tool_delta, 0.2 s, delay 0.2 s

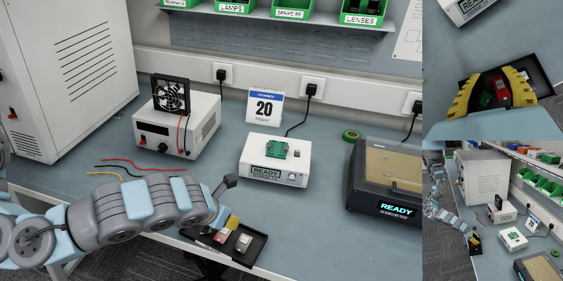R 33 630 547, 38 78 50, 79 0 -61, 37. Base. Camera 672, 0 58 81, 100 0 0

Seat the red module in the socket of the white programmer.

R502506503508499489499
